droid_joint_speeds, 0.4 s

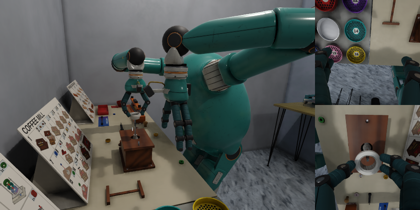R joints 112 26 -67 105 94 -96 99, 360 77 219, 3 0 -100, 100 7 3, 45, tips 0 -31 146, 12 30 147, -12 31 147. L joints 92 124 -66 132 -68 83 -58, 312 404 251, 0 0 -100, 0 -100 0, 126, tips 0 75 145, 12 -74 147, -12 -74 147. Torso joints 428. Base. Camera 486 840 442, -28 -93 -24, -96 28 2

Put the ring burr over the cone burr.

[-0.10, -0.02, -0.14, 0.02, -0.13, 0.12, 0.00, 0.76, 0.000, 0.000, 0.000, 0.000, 0.000, 0.000, 0.000, 0.000, 0.000, -0.01, -0.01, -0.01, 0.00, -0.01, -0.01, 0.00, 0.00, 0.000, 0.000, 0.000, 0.000, 0.000, 0.000, 0.000, 0.000, 0.000, 0.002, 0.000, 0.000, 0.000]
